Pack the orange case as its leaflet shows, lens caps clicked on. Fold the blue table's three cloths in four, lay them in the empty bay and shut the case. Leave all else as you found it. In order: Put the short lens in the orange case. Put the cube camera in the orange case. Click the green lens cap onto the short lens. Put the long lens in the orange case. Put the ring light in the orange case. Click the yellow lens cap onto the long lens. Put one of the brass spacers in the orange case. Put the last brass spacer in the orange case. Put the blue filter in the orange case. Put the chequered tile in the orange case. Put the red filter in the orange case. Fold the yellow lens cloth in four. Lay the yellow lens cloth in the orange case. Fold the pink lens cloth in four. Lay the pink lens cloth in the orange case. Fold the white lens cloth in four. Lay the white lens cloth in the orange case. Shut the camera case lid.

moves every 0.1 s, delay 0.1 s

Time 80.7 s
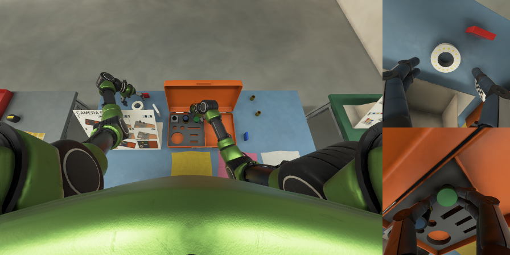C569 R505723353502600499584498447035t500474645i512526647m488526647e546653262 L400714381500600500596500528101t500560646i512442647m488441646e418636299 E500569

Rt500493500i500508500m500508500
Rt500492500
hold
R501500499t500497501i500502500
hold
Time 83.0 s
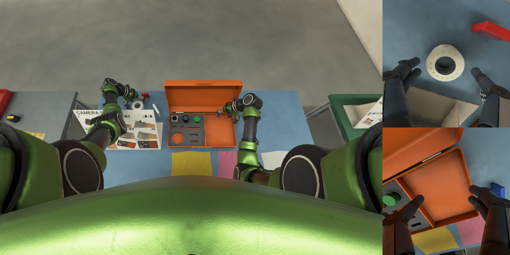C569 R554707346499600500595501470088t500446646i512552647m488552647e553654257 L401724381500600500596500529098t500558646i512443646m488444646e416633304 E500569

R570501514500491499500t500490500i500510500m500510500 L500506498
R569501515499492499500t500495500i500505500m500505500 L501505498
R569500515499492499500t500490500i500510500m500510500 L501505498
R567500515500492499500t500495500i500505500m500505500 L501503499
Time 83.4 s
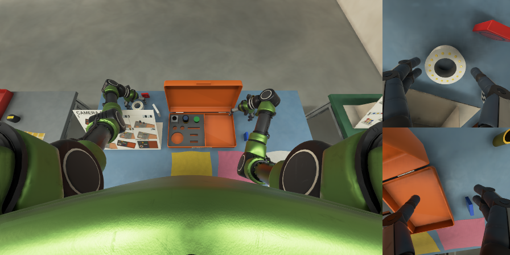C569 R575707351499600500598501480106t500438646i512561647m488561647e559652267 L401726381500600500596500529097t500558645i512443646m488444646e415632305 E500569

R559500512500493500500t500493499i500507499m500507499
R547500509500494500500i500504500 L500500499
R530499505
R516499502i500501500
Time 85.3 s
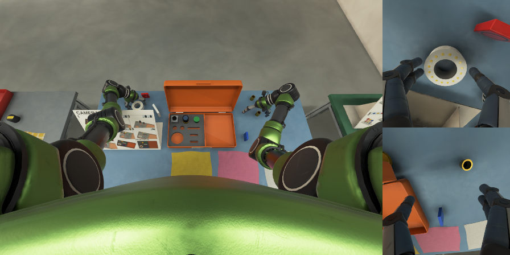C569 R598708356500600500599500489125t500428645i512570647m488571646e570647280 L400727381500600500596500529088t500553645i512447646m488449646e415631306 E500569

Lt500495500i500506500m500505500
Lt500495500i500506500m500506500
Lt500495500i500505500m500505500
Lt500495500i500505500m500505500
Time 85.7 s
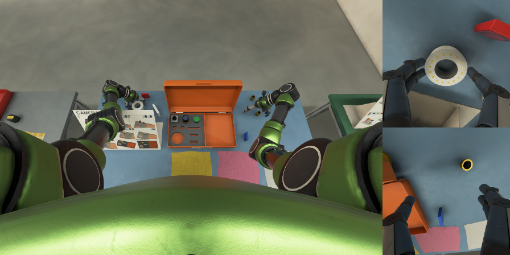C569 R598708356500600500599500489125t500428645i512570647m488571646e571647280 L400727381500600500596500529077t500548645i512454646m488454646e415631306 E500569

Lt500499500i500505500m500500501
Lt500494500m500505500
Lt500487499i500509500m500510500
Lt500481498i500513499m500515499
Li500513499
Lt500482498i500515499m500515498
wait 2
L500495498
L500490498
L500482498
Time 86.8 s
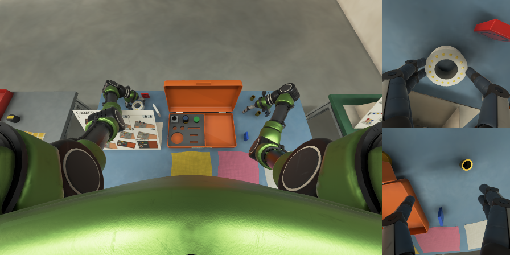C569 R598708356500600500599500489125t500428645i512570647m488571646e571647280 L400727381500600500596500529072t500545645i512456646m488456646e415631306 E500569

R500499499 L501475498
L501469498
L502464497
L505458495
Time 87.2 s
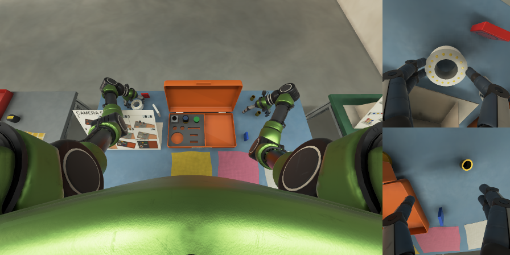C569 R598708356500600500599500489125t500428645i512570647m488571646e571647280 L401720380500600500596500529072t500545645i512456646m488456646e417636300 E500569

L508451493
L511446490500499500500
L514443487500497500500
L519443483500492500500
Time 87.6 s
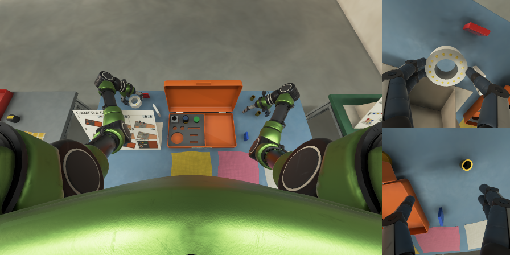C569 R598708356500600500599500489125t500428645i512570647m488571646e571647280 L403705379500600500595500530072t500545645i512456646m488456646e421641293 E500569

L522445482499487500500
L522453483499486499500
L519463485499487499500
L513477490500491499500
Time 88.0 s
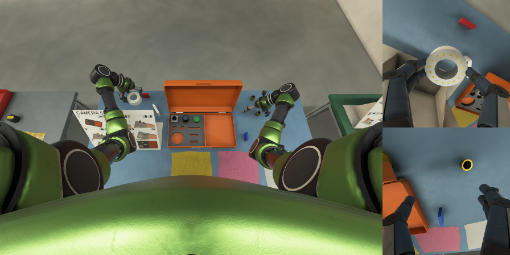C569 R598708356500600500599500489125t500428645i512570647m488571646e571647280 L408690375500600500592500539072t500545645i512456646m488456646e424645288 E500569

L507488494
L502495497500498500500
hold
hold
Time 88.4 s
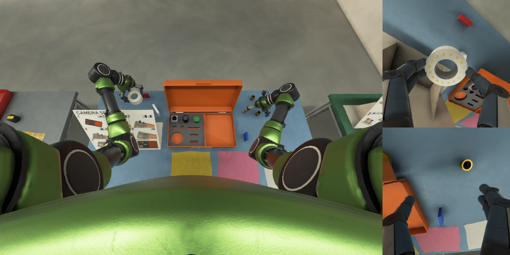C569 R598708356500600500599500489125t500428645i512570647m488571646e570647280 L411685372500600500588500547072t500545645i512456646m488456646e426646285 E500569

L500499499
hold
hold
hold
L499500500
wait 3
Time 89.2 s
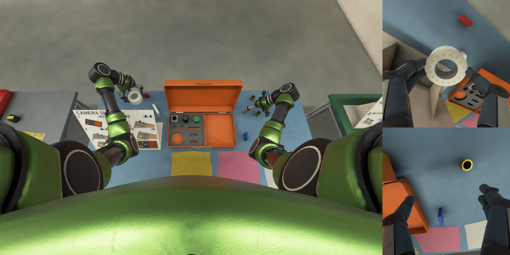C569 R598708356500600500599500489125t500428645i512570647m488571646e570647280 L411685373500600500588500547072t500545645i512456646m488456646e426646285 E500569

hold
R502497507500499500500i500501500
R504494518499498500500t500498500i500502500m500502500
R507490533498497500500
R509486545498497500500t500498500i500502500m500502500 L500499499
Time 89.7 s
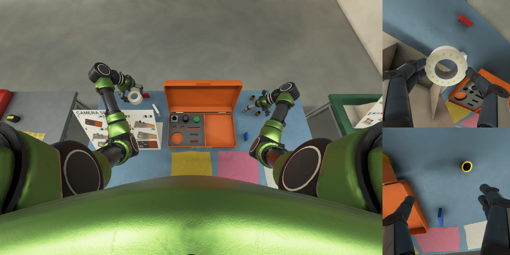C569 R598707358500600499599500490126t500428645i512571647m488571646e571646282 L411685373500600500588500547072t500545645i512456646m488456646e426646285 E500569

R510484552497496500500
R511483553497496500500t500499500i500501500m500501500
R510485547
R508487537499497500500
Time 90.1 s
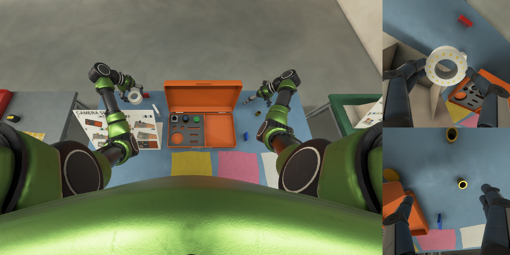C569 R601704373500600496600500494126t500425645i512574646m488573646e578635298 L411685373500600500588500547072t500545645i512456646m488456646e426646285 E500569

R505491522
R502494511500499500500
hold
hold
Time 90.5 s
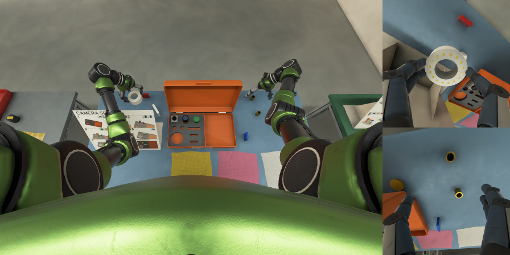C568 R611697384499600494600500494126t500425645i512574646m488574646e589620311 L418682377500600500589500545072t500545645i512456646m488456646e431643289 E500569

hold
hold
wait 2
R499498498
R499497497
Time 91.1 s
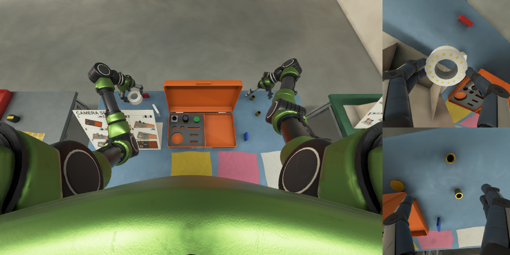C569 R604700383500600495600500496126t500425645i512574646m488574646e583624310 L411685372500600500588500547072t500545645i512456646m488456646e426646284 E500569

hold
hold
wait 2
Rt500498500i500502500m500502500
Rt500491496i500509496m500509496
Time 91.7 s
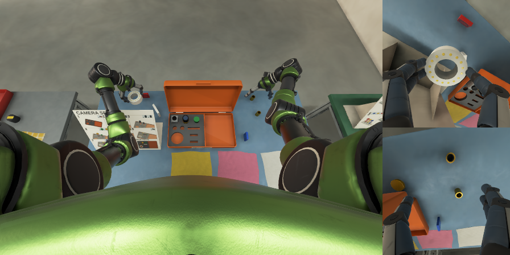C569 R604700382500600495600500496126t500425645i512574646m488574646e583624309 L411685372500600500588500547072t500545645i512456646m488456646e426646285 E500569

Rt500481489i500519489m500519489
Rt500477484i500524485m500523485
Rt500481486i500520486m500520486
hold
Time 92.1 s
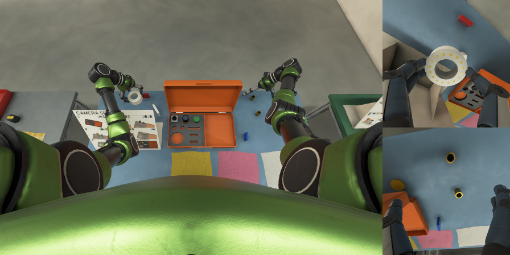C569 R604700382500600495600500496126t500404633i512595635m488594635e583624309 L411685372500600500588500547072t500545645i512456646m488456646e426646285 E500569

hold
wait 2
R499500498
R499503498e501500503 L500498499e499502503
R499507498e501505503 Le499506504
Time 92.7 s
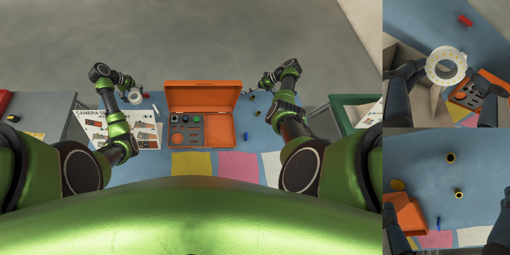C569 R604700382500600495600500496126t500397627i512602629m488602629e583624309 L411685372500600500588500547072t500545645i512456646m488456646e426646285 E500569

R500512499e501510503 Le498511505
R500516499e501515503 Le498515506
R500520499e501519503 Le498519507
R499523498e500522502 Le497521508
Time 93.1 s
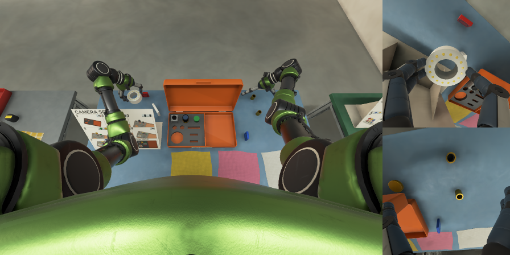C569 R610700386500600495600500497126t500397627i512602629m488602629e590625313 L418681374500600500588500547072t500545645i512456646m488456646e433647288 E500569

R499525498e500524502 Le497522509
R499526498e500525502 Le497522509
R500525499e501525503 Le496523510
R500524499e501524503 Le496521510
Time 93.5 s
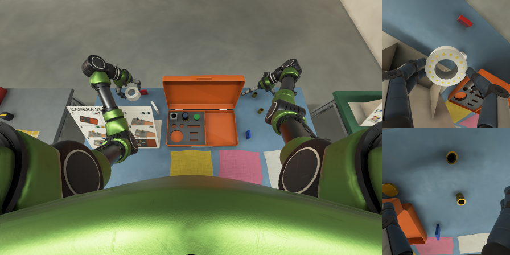C568 R605700382500600494600500497126t500397627i512602629m488602629e586623309 L413673369500600500588500548072t500545645i512456646m488456646e428644284 E500569

R500521499e501521503 Le497519509
R499518499e500517502 L499499499e497515508
R499514498e500512502 Le498511507
R499509498e500507502
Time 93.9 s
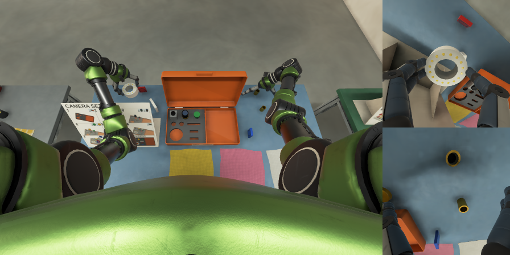C569 R611699381500600494600500496126t500397627i512602629m488602629e590623309 L419665371500600500588500547072t500545645i512456646m488456646e432642288 E500569

Re501503503
hold
hold
hold
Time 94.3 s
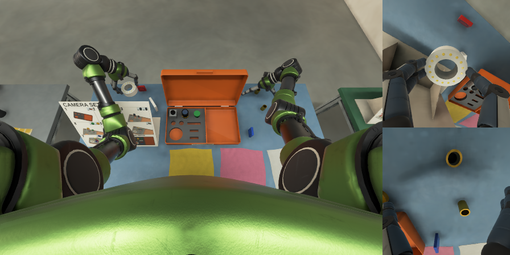C569 R603699378500600494600500496126t500397627i512602629m488602629e582623305 L410662367500600500588500547072t500545645i512456646m488456646e423642285 E500569

R497503498
R494507498499500499500
R489513497498500499500
R486517496497500498500
R483519496497500499500
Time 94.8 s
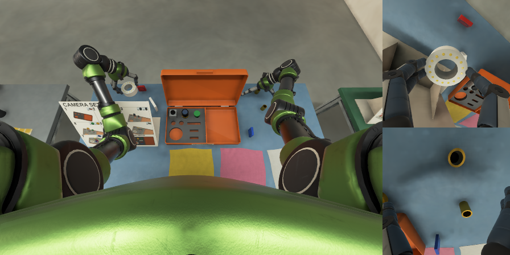C569 R601701378500600493600500496126t500397627i512602629m488602629e581622306 L410662367500600500588500547072t500545645i512456646m488456646e423642285 E500569

R482517497497500499500
R480513498
R479509498
R479506498
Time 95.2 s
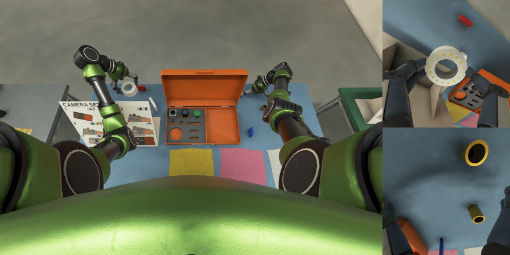C569 R595707377501599490600498496126t500397627i512602629m488602629e578623307 L410662367500600500588500547072t500545645i512456646m488456646e423642285 E500569

R479503499
R479502499
R480501499
R480502499
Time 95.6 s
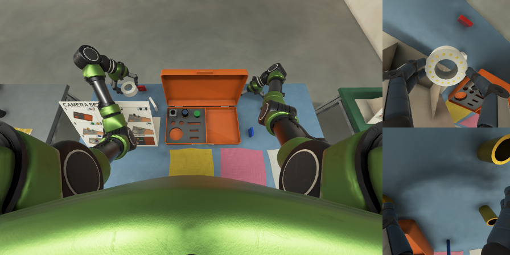C569 R590708377501599490600498496126t500397627i512602629m488602629e576625305 L410662367500600500588500547072t500545645i512456646m488456646e423642285 E500569

R482503499
R486504499
R491505498
R496505499
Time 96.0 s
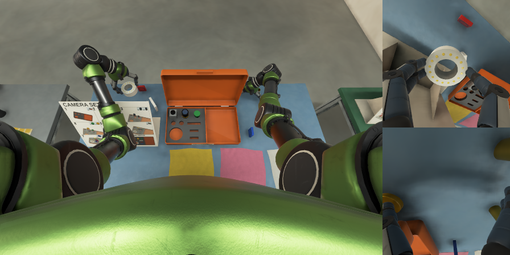C569 R584709377501599490600498496126t500397627i512602629m488602629e573627304 L410662367500600500588500547072t500545645i512456646m488456646e423642285 E500569

R498505499
R500504499
hold
R500502498
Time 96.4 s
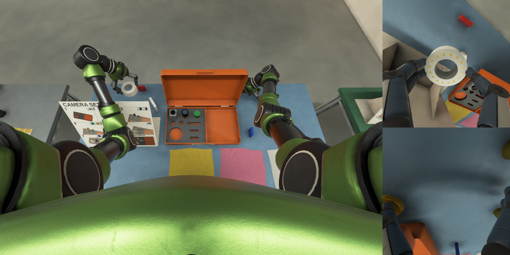C569 R583711377501599490600498496126t500396627i512602629m488602629e573626305 L410662367500600500588500547072t500545645i512456646m488456646e423642285 E500569

R500501498500500499500t500501500
hold
hold
Rt500501500
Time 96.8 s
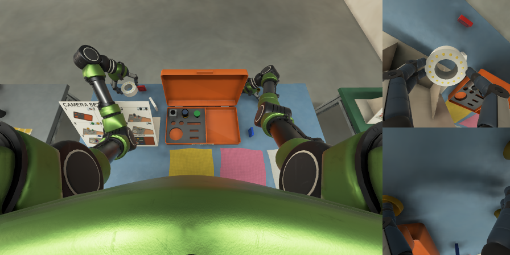C569 R583711377501600490600499496126t500397627i512602629m488602629e573626305 L410662367500600500588500547072t500545645i512456646m488456646e423642285 E500569

L501499499
Rt500499499 L501499499
R505501498t500498498
R509501498
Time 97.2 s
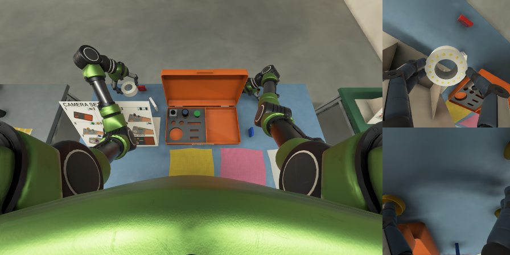C569 R583711378500600490600499497126t500399628i512602629m488602629e573626305 L411662367500600500588500547072t500545645i512456646m488456646e424642285 E500569

R515501498t500498498
R520501498
R523501497t500498498
R525501496t500498498
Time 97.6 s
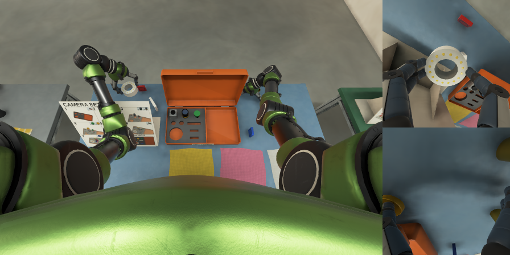C569 R587711377500600490600499497126t500397627i512602629m488602629e576623307 L410662367500600500588500547072t500545645i512456646m488456646e424642285 E500569

R525500495501502499500
R525500493502504498500
R525500492504506498500
R524500490504508498500
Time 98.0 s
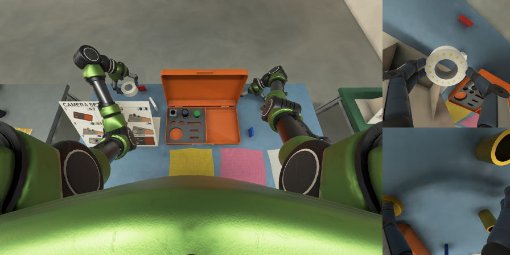C569 R594711376500600491600499495126t500397626i512602629m488602629e579622307 L410662367500600500588500547072t500545645i512456646m488456646e424642285 E500569

R525500489504509498500
R524500489504509498500
R524501489504509498500
R524500489504509498500
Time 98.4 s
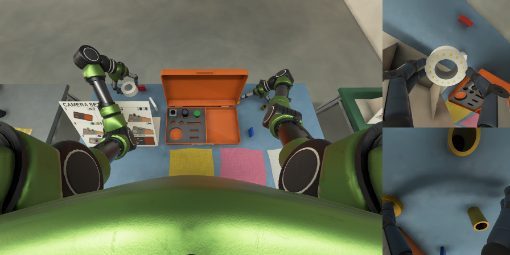C569 R601711374500600495599499486126t500397626i512602629m488602629e581626302 L410662367500600500588500547072t500545645i512456646m488456646e424642285 E500569

R524501489504510498500
R524500489503510498500
R524501489501510498500t500499499
R523500489500509499500
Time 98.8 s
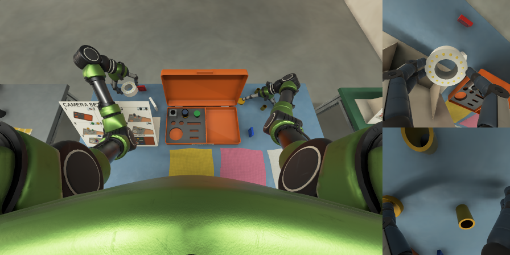C569 R609711371501600499597499475126t500397626i512602629m488602629e583630296 L410662367500600500588500547072t500545645i512456646m488456646e424642285 E500569

R520500491500508499500
R516500493500507499500
R510500495
hold
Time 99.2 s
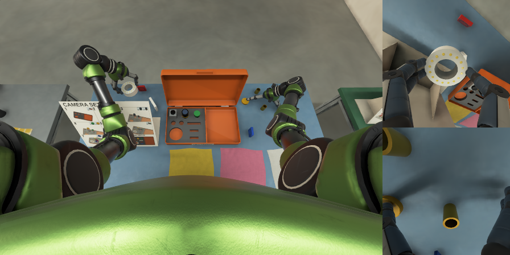C569 R614711369501600499595499468126t500396626i512602629m488602629e585630294 L410662367500600500588500547072t500545645i512456646m488456646e423642285 E500569

hold
R501500498t500501500
hold
hold
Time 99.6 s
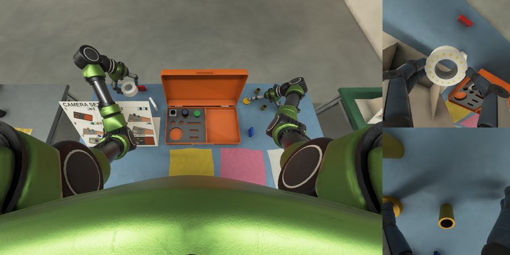C569 R616711368501600499594499466126t500397626i512602629m488602629e585630294 L410662367500600500588500547072t500545645i512456646m488456646e423642285 E500569

hold
Rt500497498
Rt500497497
Rt500498498
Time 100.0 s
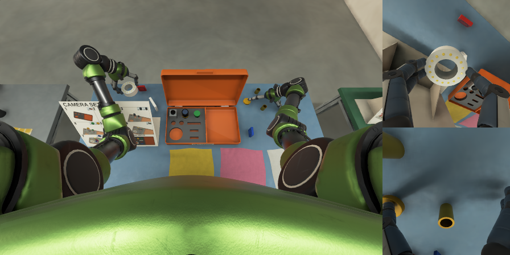C569 R616711368501600500594499466126t500396626i512602629m488602629e585630294 L411662367500600500588500547072t500545645i512456646m488456646e424642285 E500569

R499497499
R499494499
R499489499
R499484499t500498498
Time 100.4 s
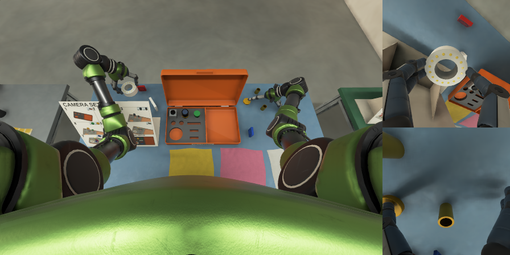C569 R616710368501600499594499466126t500398627i512602629m488602629e585631294 L410662367500600500588500547072t500545645i512456646m488456646e423642285 E500569

R496479500t500498499
R493476500t500499499
R488474502
R485474503
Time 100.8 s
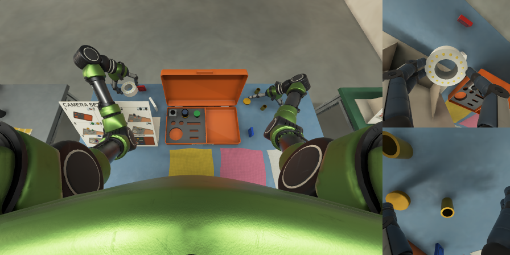C569 R614703368502600499594498466126t500397627i512602629m488602629e582633291 L410662367500600500588500547072t500545645i512456646m488456646e423642285 E500569

R485478503
R487482502
R491488501
hold
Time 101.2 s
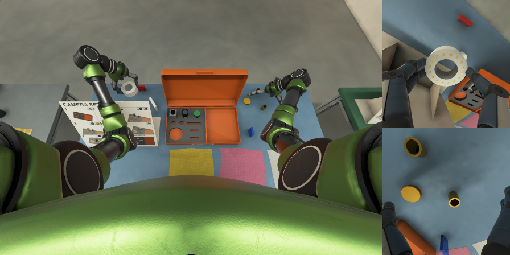C569 R611698369502600499594498466126t500398628i512602629m488602629e580635291 L410662367500600500588500547072t500545645i512456646m488456646e423642285 E500569

hold
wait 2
Rt500500501i500499501m500499501
Rt500506505i500492506m500492506
Rt500517513i500482513m500482513
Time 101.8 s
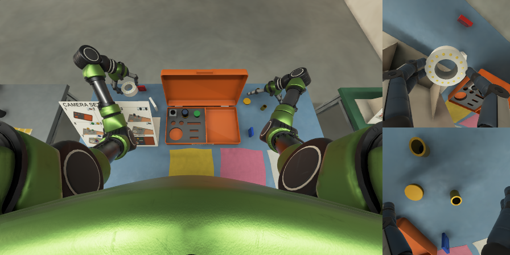C569 R610697370502600499594498466126t500398627i512602629m488602629e580635291 L410662367500600500588500547072t500545645i512456646m488456646e423642285 E500569

Rt500524515i500476515m500476515
Rt500520512i500479512m500479512
hold
hold
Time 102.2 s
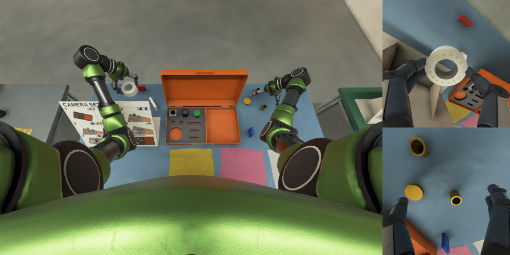C569 R610697370502600499594498466126t500420643i512580644m488580644e580635291 L410662367500600500588500547072t500545645i512456646m488456646e423642285 E500569

Rt500502501
hold
R499499499t500503501i500498501m500497501
R497499500t500507503i500495502m500494502
R494500501t500503500i500499500m500499500
